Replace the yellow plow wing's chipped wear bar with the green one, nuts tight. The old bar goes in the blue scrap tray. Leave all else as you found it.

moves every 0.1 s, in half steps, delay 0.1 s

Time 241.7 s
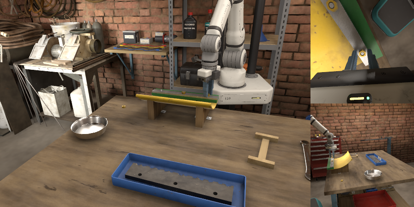C526 R557612502500600500557500582025e595494562

R500500500500386500500
R500498500500394500500
R500500500500432500500
R500500500500472500500
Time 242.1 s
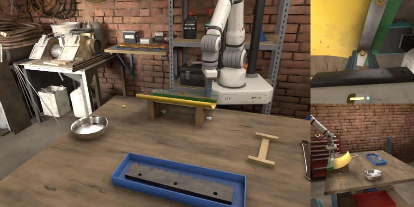C526 R556612501500600500485500599025e595494562

hold
R500500500500500500483
hold
hold
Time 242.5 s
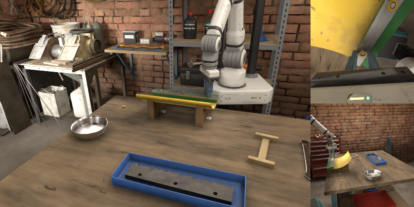C526 R557612501500600500480500598024e595494562

hold
hold
hold
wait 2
R500498500498546499500
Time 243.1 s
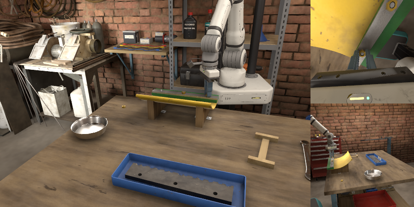C526 R557612502500600500480500598016e595494562

R500498500498594499500
R500498500500616500500
R500498500500618500500
R500498500500618500500
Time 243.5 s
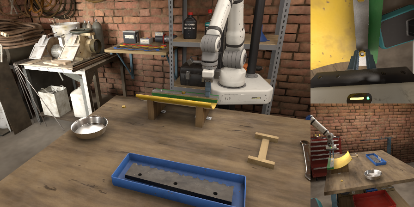C526 R557612502500600500550500587016e595494562

R500498500500618500500
R500498500500616500500
R500498500500618500500
R500498500500618500500
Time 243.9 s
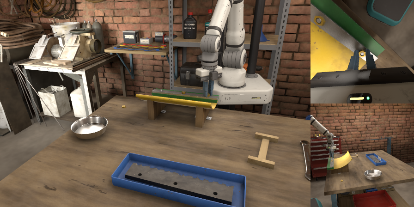C526 R557612502500600500598500521016e595494562

R500498500502618501500
R500498500502616501500
R500498500500618500500
R500498500499618502500
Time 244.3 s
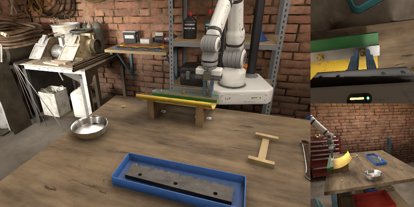C526 R557612502500600500581500442016e595494562

R500498500499618502500
R500498500500618500500
R500498500500618500500
R500498500500616500500
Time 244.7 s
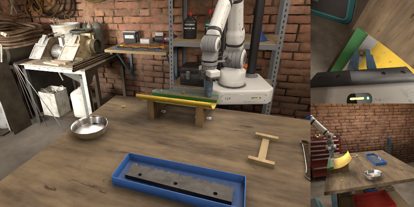C526 R557612502500600500511500401016e595494562

R500498500500616500500
R500498500500618500500
R500498500500618500500
R500498500500618500500
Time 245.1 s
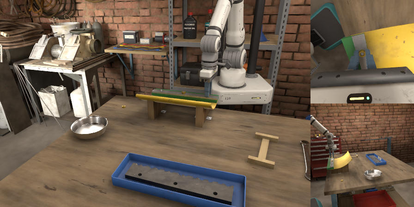C526 R557612502500600500434500425016e595494562

R500498500500618500500
R500498500502618501500
R500498500502610501510
R500498500500570500509
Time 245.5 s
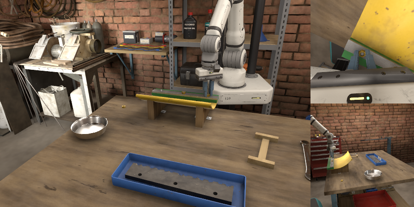C526 R557612502500600500400500497016e595494562

R500498500500528500500
R500500500
R500502500500492500500
R500500500500456500500
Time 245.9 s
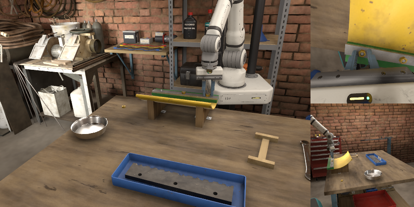C526 R556612502500600500400500508025e595494562

R500500500500414500500
R500500500500392500500
R500500500500388500500
R500498500500386500500
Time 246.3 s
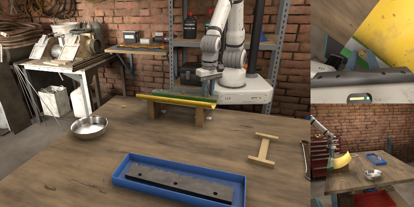C526 R556612502500600500417500444025e595494562

R500500500500386500500
R500500500500386500500
R500500500501386498500
R500500500501386498500
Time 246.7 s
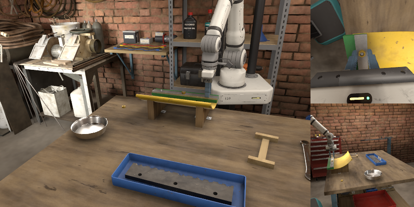C526 R557612502500600500484500401025e595494562

R500500500500388500500
R500500500500388500500
R500498500500386500500
R500500500500386500500
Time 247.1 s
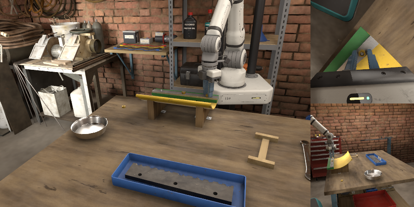C526 R556612501500600500560500420025e595494562

R500500500500386500500
R499500502500388500500
R500500500500388500500
R500500500500386500500
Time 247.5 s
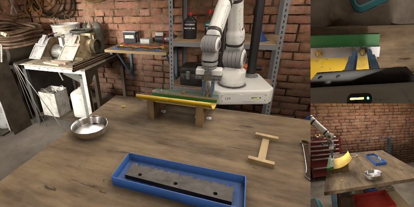C526 R556612502500600500599500488025e595494562

R500498500500386500500
R500498500500386500500
R500500500500388500500
R500500500500388500500
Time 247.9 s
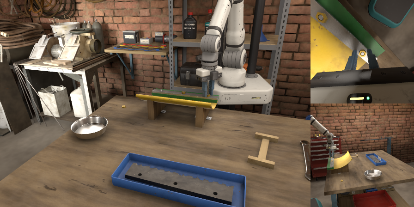C526 R556612502500600499577500563025e595494562

R500500500500386500500
R500500500500386500500
R500500500500386500500
R500500500500386500500
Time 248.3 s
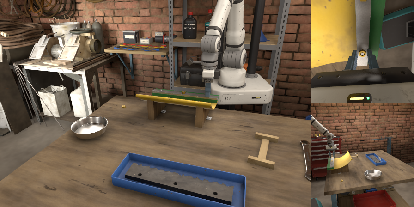C526 R556612501500600500508500600025e595494562

R500500500500394500500
R500500500500432500500
hold
R500498500500496500500
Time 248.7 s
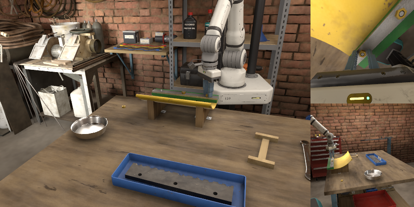C526 R556612501500600500459500591025e595494562

R499498502500500500483
hold
R500500500
hold
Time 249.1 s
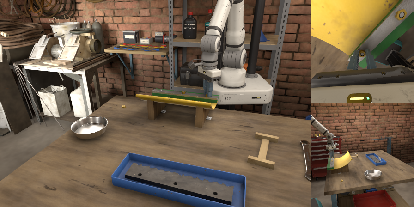C526 R556612502500600500459500591017e595494562

hold
hold
R500500500500546500500
R500500500500592500500
R500500500500614500500
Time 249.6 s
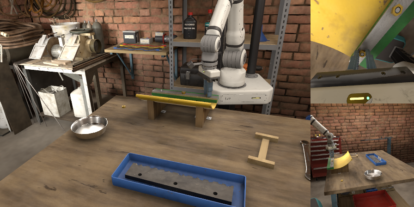C526 R556612502500600500488500599016e595494562

R500500500500614500500
R501500498500616500500
R501500498500616500500
R501500498500616500500
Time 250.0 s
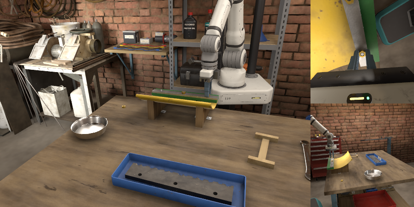C526 R556612502500600500565500576016e595494562

R501500498500616500500
R501500498500616500500
R501500498500616500500
R499500497500616500500
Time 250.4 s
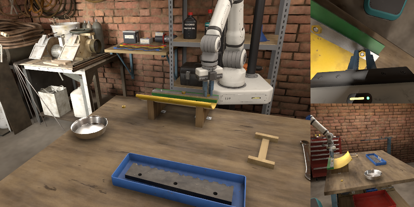C526 R557612502500600500600500505016e595494562

R499500497500616500500
R499500497500616500500
R499500497500616500500
R499500497500616500500
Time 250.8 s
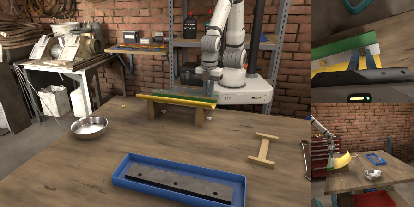C526 R557612502500600500571500430016e595494562

R498500499499616502500
R498500499501614503500
R498500499502614501500
R498500499500616500500
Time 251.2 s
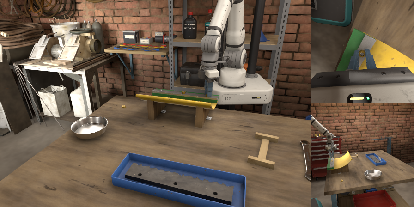C526 R557612502500600500498500400016e595494562

R498500499500616500500
R498500499499616502500
R498500499499610502500
R498500499500572500500
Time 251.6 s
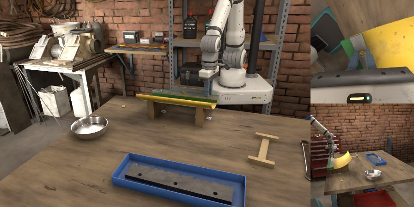C526 R557612502500600500427500432018e595494562

R500500500500530500500
hold
hold
R500500500500502500510
R500500500500502500507
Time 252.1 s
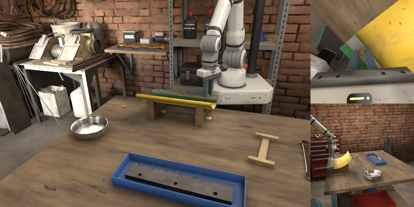C526 R557612502500600500419500442018e595494562

hold
hold
R500500500
hold
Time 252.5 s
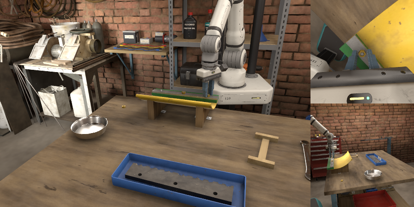C526 R557612502500600500418500443025e595494562

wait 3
R490468502
R477438503497498503500
R446436509487494510500
R416458513481488518500
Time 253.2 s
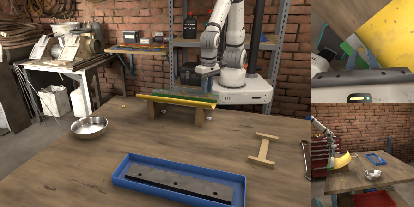C526 R553605502498600498419498442025e598492567

R400478513479486523500
R400488513479484528500
R402492514480484531500
R402494514484484532500
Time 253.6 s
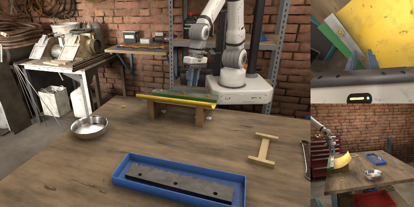C526 R534600505483597482427476436025e597492572

R396496518492484529500
R388498521499482526500
R383500523506482520500
R384502525511482516500
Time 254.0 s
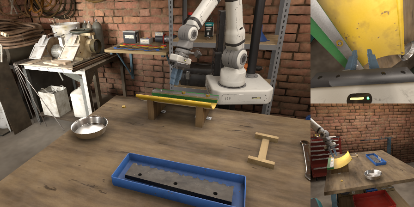C526 R512599509468591475442460429025e590493570

R384500525512482512500
R384500525512482512500
R387502524513482510500
R390504526515484505500
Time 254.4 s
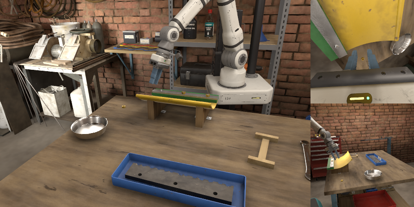C526 R488599514463590478455462419025e576498566

R397510525520484494500
R408518525523484482500
R420530522522484475500
R429538521519484471500
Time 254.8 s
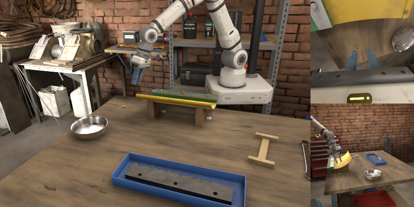C526 R468602519473595487463477410025e558508561

R442552518518486469500
R452564514517486471500
R467576510512490477500
R482574507507494484500
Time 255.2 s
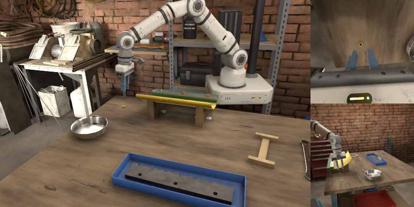C526 R456613522494600498470496405025e539525556

R494548504
R498518499501498498500
hold
R500498500500500500500
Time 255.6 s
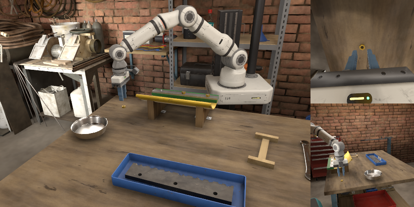C526 R455622523500600500472500404025e536529555

hold
R500502500500498500500
R500518500500490500500
R499536502500482500500
R499542502500486500500
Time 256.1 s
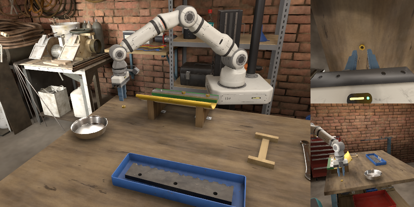C526 R455624523500600500476500403025e535531555

R500538500
R500530500500498500500
R500524500
R500514500
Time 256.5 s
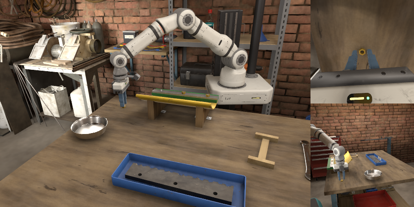C526 R454632523500600500481500402025e533533554

R500506500
hold
R500500500500500500483
hold
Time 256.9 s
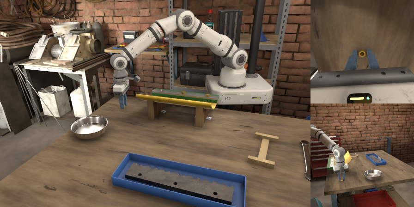C526 R454633523500600500481500402025e533534554

hold
hold
hold
hold
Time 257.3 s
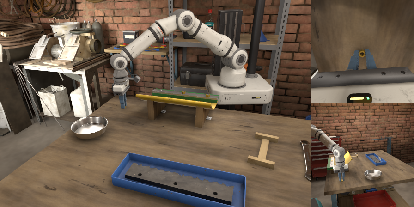C526 R455633523500600500481500402016e533534554

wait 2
R500462500
R500426500499500502500
R500406500494496513500
R501414498491492525500
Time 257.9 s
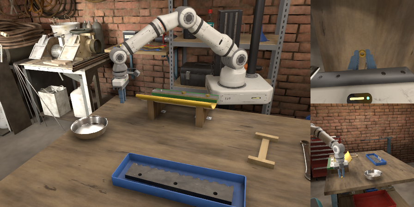C526 R454621523497600498482498402016e537528556

R502422496490488533500
R506430496489486535500
R517434497489484535500
R529432498491482531500
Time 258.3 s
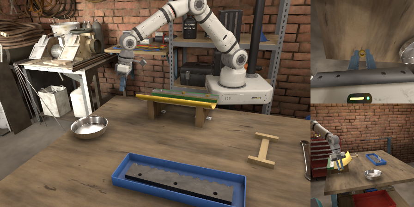C526 R456606522474596489493487401016e551513561

R558432497497480521500
R584440498503476508500
R606460499506474501500
R612480499509474495500
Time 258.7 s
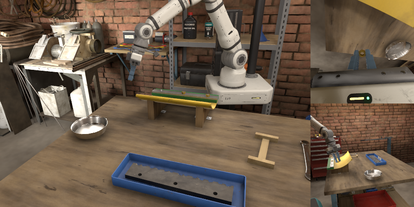C526 R471594522467593485511488401016e568501566

R602498501514478484500
R589506502517482472500
R580510502519484467500
R575514503519486467500
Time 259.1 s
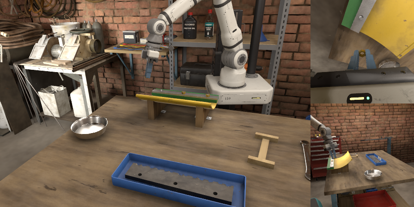C526 R491595522483598491523495403016e576498567

R571526503517488471500
R559536504513484475500
R536526503509452484500
R514510502505416493500
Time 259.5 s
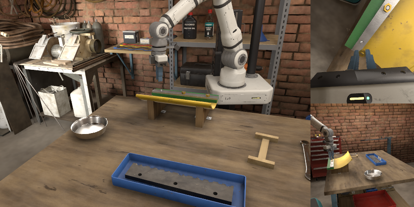C526 R502600523499600499534500406016e575498565

R503500499501396498500
R500500500500392500500
R500500500500390500500
R500500500500390500500
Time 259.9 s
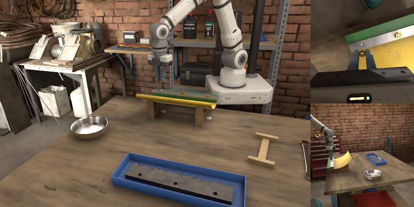C526 R503600523500600500592500461016e575499564

R500500500500390500500
R500500500498392499500
R500500500498392499500
R500498500500390500500
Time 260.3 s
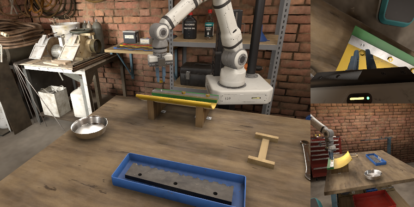C526 R503600523500600500593500537016e575499564

R500498500500390500500
R500500500500390500500
R499500502500392500500
R500500500500398500500
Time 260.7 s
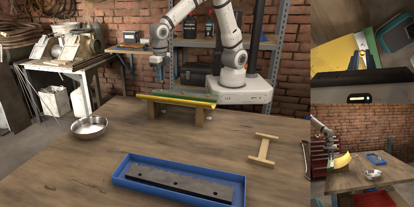C526 R503600523500600500540500592016e575499564

R500500500498434499500
R500500500
R500500500500496500500
hold
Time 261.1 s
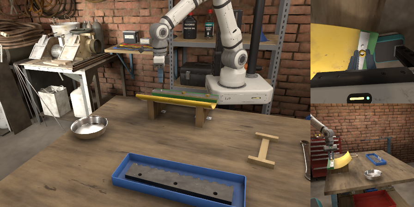C526 R503600523500600500512500599016e575499564

hold
R499514502
R498530504
R498538504
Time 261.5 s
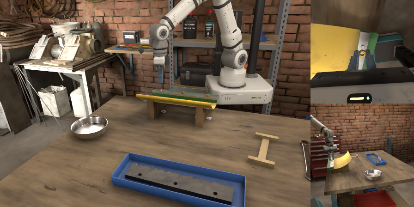C526 R503603523500600500512500599016e574499564

R499534502
R500528500
R500522500
R500518500
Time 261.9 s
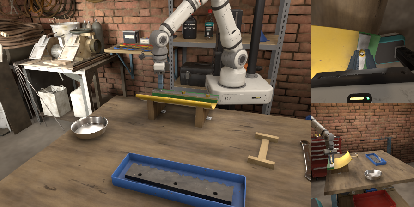C526 R503609523500600500512500599016e571500562

R500514500
R500508500
hold
hold
R500504500500546500500
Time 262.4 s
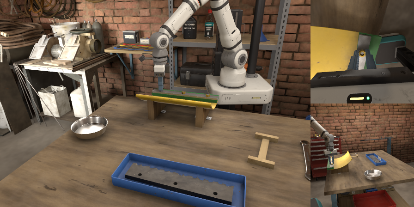C526 R503611523500600500512500599016e571501562

R500504500500592500500
R500504500500616500500
R500504500500618500500
R501504498500618500500
